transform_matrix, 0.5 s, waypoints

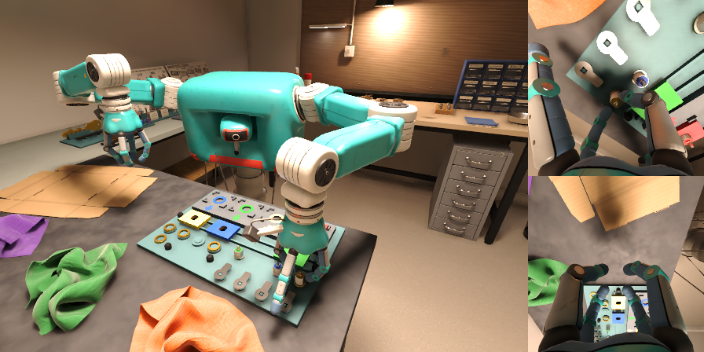R 446 -123 952, 1 -1 -100, -58 82 -1, 32, tips 0 -23 123, 23 0 123, 0 23 123, -23 0 123. L 567 358 843, 0 -1 -100, -16 -99 1, 21, tips 0 17 123, 96 0 108, 0 -17 123, -92 0 112. Base. Camera 919 432 1221, -83 -33 -46, -36 93 -3
right matrix: -0.816 -0.578 0.011 0.446 -0.578 0.816 -0.009 -0.123 -0.004 -0.013 -1.000 0.952; gripper: 0.032; thumb: 0.000 -0.023 0.123; index: 0.023 0.000 0.123; middle: 0.000 0.023 0.123; ring: -0.023 0.000 0.123
left matrix: 0.987 -0.160 0.003 0.567 -0.160 -0.987 -0.006 0.358 0.004 0.006 -1.000 0.843; gripper: 0.021; thumb: 0.000 0.017 0.123; index: 0.096 0.000 0.108; middle: 0.000 -0.017 0.123; ring: -0.092 0.000 0.112
base: 0.000 0.000 0.000

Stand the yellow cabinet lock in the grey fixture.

right gripper: 0.033
left matrix: 0.987 -0.161 0.004 0.567 -0.161 -0.987 -0.006 0.357 0.005 0.005 -1.000 0.833; index: 0.096 0.000 0.109; ring: -0.096 0.000 0.108
